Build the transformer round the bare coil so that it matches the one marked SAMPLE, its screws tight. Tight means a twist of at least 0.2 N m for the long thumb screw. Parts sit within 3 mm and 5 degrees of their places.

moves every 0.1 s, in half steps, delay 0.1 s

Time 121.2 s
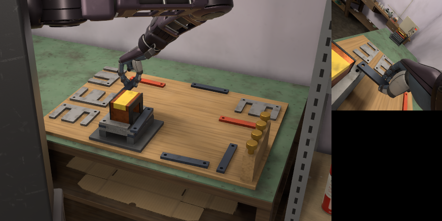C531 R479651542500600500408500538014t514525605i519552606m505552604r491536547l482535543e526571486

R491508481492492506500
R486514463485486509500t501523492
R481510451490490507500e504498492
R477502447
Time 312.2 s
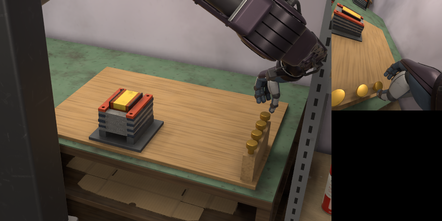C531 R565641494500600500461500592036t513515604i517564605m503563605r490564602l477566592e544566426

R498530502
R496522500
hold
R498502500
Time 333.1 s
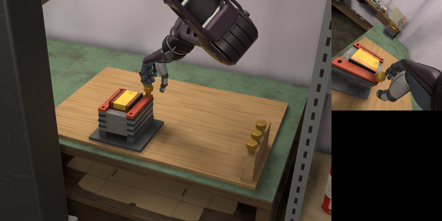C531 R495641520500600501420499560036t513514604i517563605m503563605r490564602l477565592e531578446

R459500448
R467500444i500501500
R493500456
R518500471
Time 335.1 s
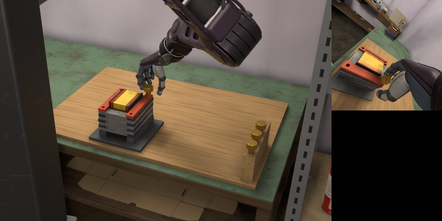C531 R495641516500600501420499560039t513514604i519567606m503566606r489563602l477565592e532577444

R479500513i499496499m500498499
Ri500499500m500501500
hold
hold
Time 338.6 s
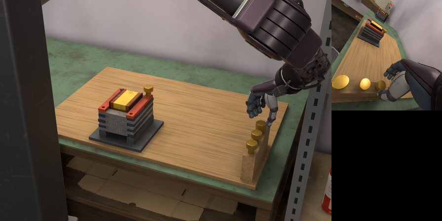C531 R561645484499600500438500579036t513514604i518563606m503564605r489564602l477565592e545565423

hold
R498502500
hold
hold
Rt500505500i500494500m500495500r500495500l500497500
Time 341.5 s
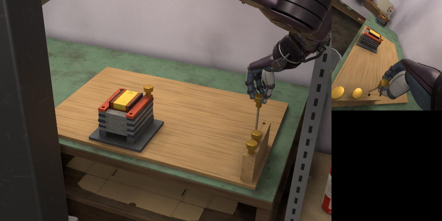C531 R554626485500600499433501574018t513523604i518552606m504554605r489547602l477548592e553549416

R395476516500470500500
R383486519500466500500
R377490521500464502500
R377490521500464502500
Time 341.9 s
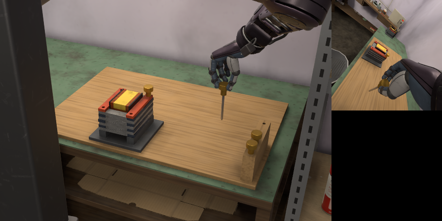C531 R531623488501600499417501556018t513522604i519552606m504554605r489547602l477548592e553551419

R377488521500464502500
R377484519500464502500
R379482519500464500500
R389480518500468500500
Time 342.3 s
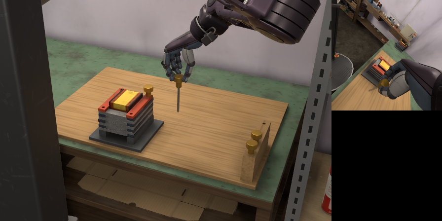C531 R505620493501600499405501533018t513522604i519551606m504554605r489547602l477548592e548561427

R397478518500470502500
R415488513500476502500
R435500510500482500500
R460514506500488500500
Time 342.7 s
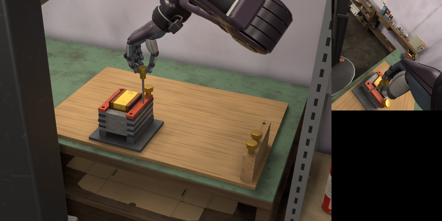C531 R487618496501600499401501515018t513522604i519551606m504554605r489547602l477548592e542569438

R478522503
R492520500
R496514500502498500500
R498506500t502512497
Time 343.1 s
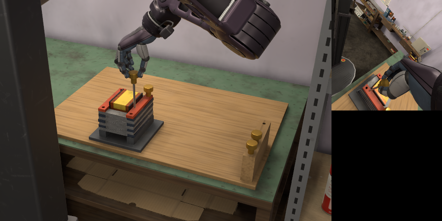C531 R485622496500600499401500512018t513522604i519551606m504554605r489547602l477548592e540571439

R498502500500500500500
hold
hold
hold
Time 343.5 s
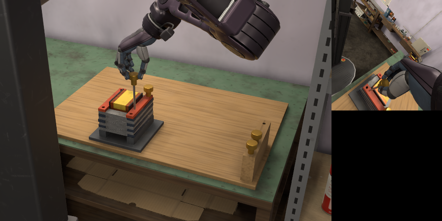C531 R485622496500600499401500512018t514522604i519552606m504554605r489547602l477548592e539571439

R496500498
R492500494
R490502491
R490502491
R490502491
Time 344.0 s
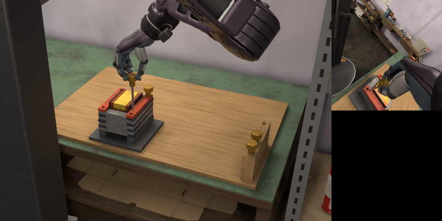C531 R483623495500600500401500512018t514522604i519552606m504554605r489547602l477548592e539572438

R490502493
hold
R496504500
R498508500
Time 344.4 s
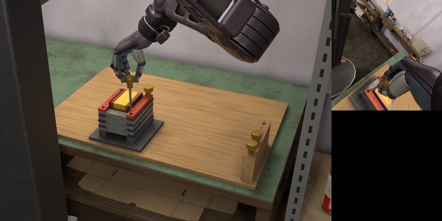C531 R482623494500600499401500512018t514522604i519552606m504554605r489547602l477548592e539572438

R498510500
R498510498502500500500
R498510496504500500500
R498510494504500500500
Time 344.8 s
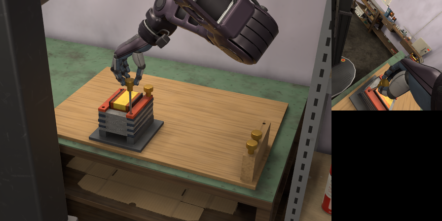C531 R482626493500600501401500512018t514522604i519552606m504554605r489547602l477548592e538573437

R498510496504500500500
R498510498
R498510500
R498512500
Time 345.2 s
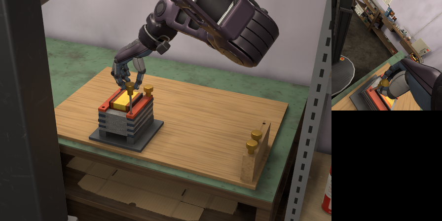C531 R483628493500600502401499512018t514522604i519552606m504554605r489547602l477548592e538573436

R498512500
R498510500
R498510500
R498510500
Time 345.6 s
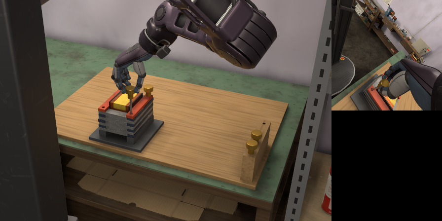C531 R483631493500600502401499512018t514522604i519552606m504554605r489547602l477548592e537574435

R498510500
R498510500
R498512500
R498512500
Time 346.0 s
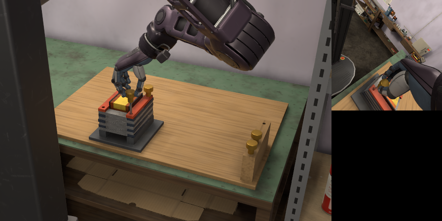C531 R483633493500600502401499512018t514522604i519552606m504554605r489547602l477548592e537575435

R498510500
R498510500
R498510500
R498510500
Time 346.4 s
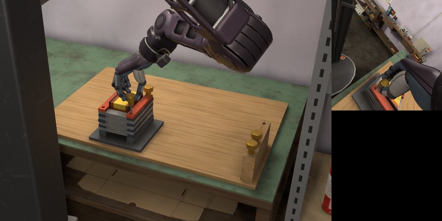C531 R483636493500600502401499512018t514522604i519552606m504554605r489547602l477548592e536576435

R498512500
R496512500
R496510500
R498510500
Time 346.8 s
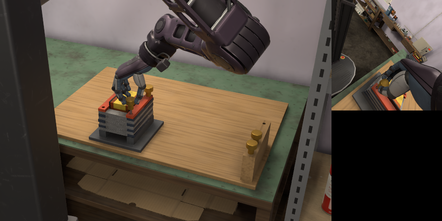C531 R483638493500600502401499512018t514522604i519551606m504554605r489547602l477548592e535577435

R498512500
R498512500
R498510500
R498508500i499496499m500495498
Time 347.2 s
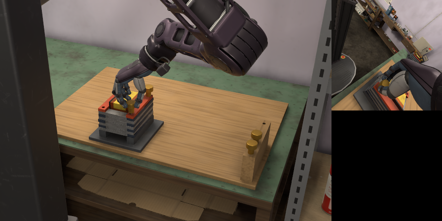C531 R483640493500600502401499512016t515523604i518549605m504554605r489547602l477548592e534577436

R498498500
hold
R498500502
hold
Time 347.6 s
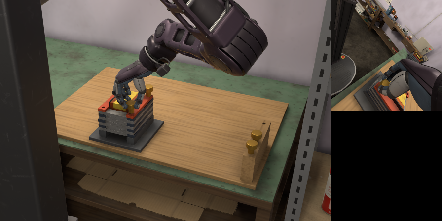C531 R483640493500600502401499512016t515523604i518550605m503554605r489547602l477548592e534577435

hold
hold
R496500506498500500500t500508498i500497499m500497499
R495500510496500500500t500502500i500499500m500499500
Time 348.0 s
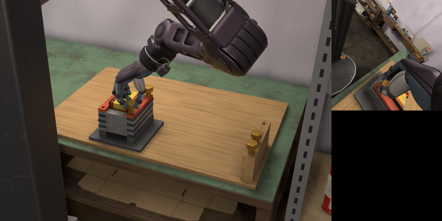C531 R483640493500600502401500512016t515523604i518550605m503553605r489547602l477548592e534578436

R496502508496500500500t500499500i500501500m500502500r500501500l500501500
R498502504t499497500i500504500m500504500r500504500l500504500
R498504496t498496500i500507500m500506500r500507500l500506500
R497506484t497492499i500514499m500509500r500516500l500513500
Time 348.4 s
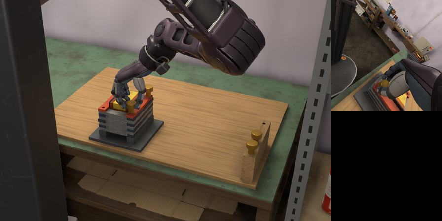C531 R482641493500600500401500512023t516519605i518553605m503557605r489550602l477552592e533578437

R496504462t497492500i500511500
R499502444t498497500r500509500l500509500
R516500457i500502500r500504500l500506499
R529500484
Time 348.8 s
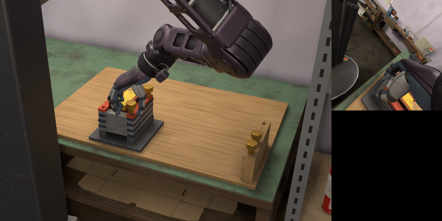C531 R484641484500600500401500512038t513513605i518564605m503564605r489563602l477563592e537576430

R523500515
R512500537t500501500
R505500548l499500501
R509500555r499495499
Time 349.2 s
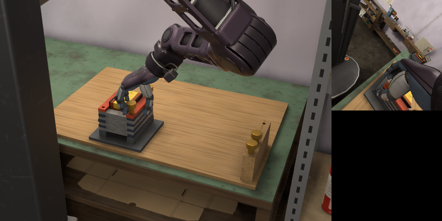C531 R487641488499600500401499511037t513514605i518564605m503564605r491570603l478566591e537575431

R511500555r499493499l499500500
R507502550m499493499
R488500533i498494500m499493499r500499500
R468500506i498491500m500498500r500501500
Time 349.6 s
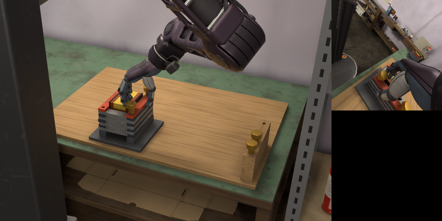C531 R487641498499600500401499512039t513515605i519568605m503564605r489563602l477566592e534577439

R467500474i499496500
R477500451i500499500m500501500
R489498439i500501500m500501500
R500498438
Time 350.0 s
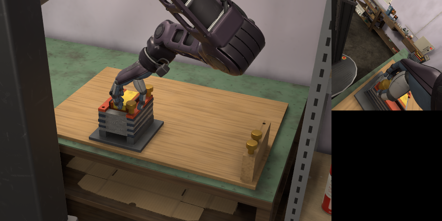C531 R482641490500600500401500512035t513515605i517562605m503563605r489564602l477566591e534577434

R514500457
R527500486
R523500515
R512500537
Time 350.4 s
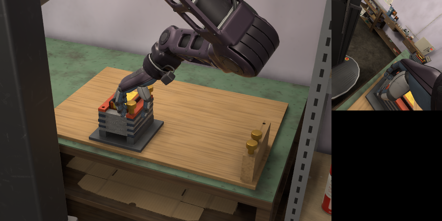C531 R487641485500600500401500512036t513515605i517563605m503563605r490565602l477566591e538575430

R505500548
R509500557r499495500
R511502555r499492500
R507502548m499493499r500496500
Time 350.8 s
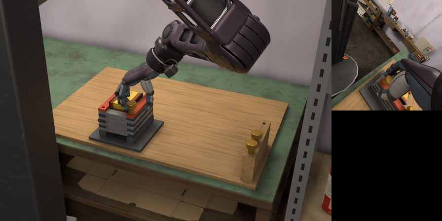C531 R487641494499600500401499511041t513515605i519569606m503568606r490564602l477566591e535576437

R490500531m500494499r500499500
R467500508i499492499m500499500r500501500
R465500476i500497500
R477498451
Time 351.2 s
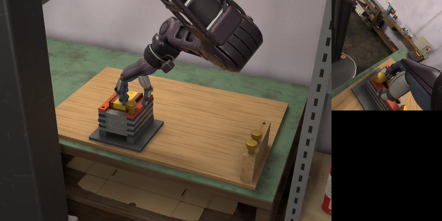C531 R484642497500600500401500512035t513515605i517563605m503563605r490563602l477566591e533578440

R490498437i500501500
R500500436
R516500459
R529500486
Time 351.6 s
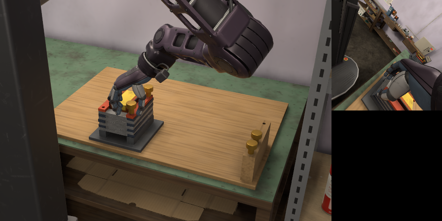C531 R484641484500600500401500512036t513515605i517564605m503563605r490564602l477566591e537575430

R523500515
R512502537
R505500548
R509500557
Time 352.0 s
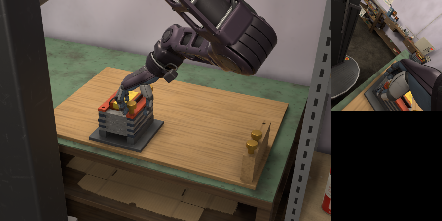C531 R486641489499600500401499511037t513515605i517564605m504565605r490570603l477566591e536576433

R511500557r499492499
R507502550m499493499
R488502531i499494500m500494499r500499500
R468500506i499492500m500499500r500501500
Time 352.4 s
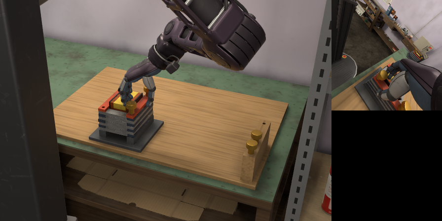C531 R488641498500600500401499512038t513515605i518568605m503564605r489563602l477566591e534577439

R465498474i500497500
R477498451
R490500437i500501500
R500500436
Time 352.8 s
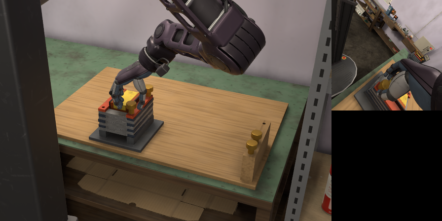C531 R482641490500600500401500512036t513515605i517563605m503563605r489564602l477566591e535577434

R516500459
R529500486
R523500515
R510500537
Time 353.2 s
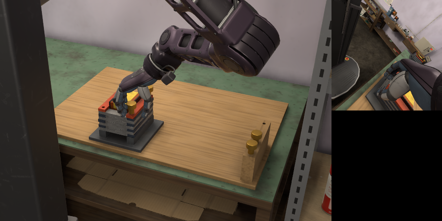C531 R486641484500600500401500512036t513515605i517563605m503563605r490564602l477566591e538574430

R505500548
R509500557
R511500557r499493500
R507502550m499493499
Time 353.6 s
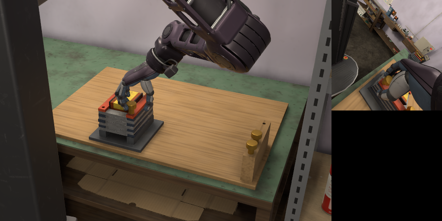C531 R487641494499600500401499511041t513515605i519569606m504568606r490564602l477566591e535576437

R490500531m499494499r500499500
R468500506i499492500m500499500r500501500
R465500474i500497500r500501500
R477498451i500499500
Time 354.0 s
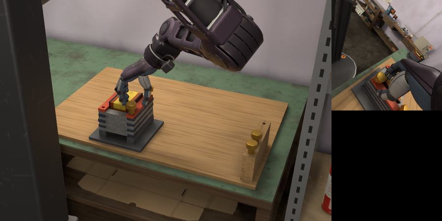C531 R483642496500600500401500512035t513515605i517563606m503563605r489564602l477566591e533578439

R490498437i500501500
R500500438
R514502457
R529500486
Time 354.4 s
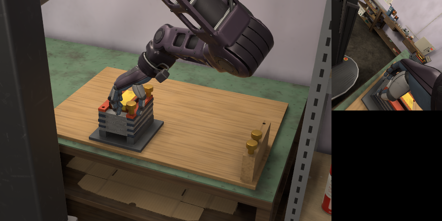C531 R484641484500600500401500512036t513515605i517564605m503563605r489564602l477566591e537575430

R523500515
R512500537
R505500548
R509500557
